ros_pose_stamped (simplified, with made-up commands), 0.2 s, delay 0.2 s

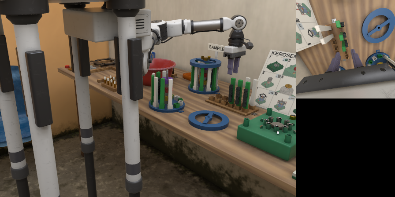R 800 -28 194, -2 -1 -100, -100 -2 2, 34. Base. Camera -345 -803 558, 59 73 -35, 78 -63 0
pose: {position: {x: 0.8002, y: -0.0275, z: 0.1937}, orientation: {x: 0.715, y: -0.699, z: -0.002, w: 0.010}}
gripper: {position: 0.0338}
base: {forward: 0.0000, left: 0.0000, turn_left: 0.000}

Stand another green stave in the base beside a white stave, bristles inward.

pose: {position: {x: 0.8082, y: -0.0317, z: 0.1522}, orientation: {x: 0.705, y: -0.709, z: -0.001, w: 0.007}}
gripper: {position: 0.0000}
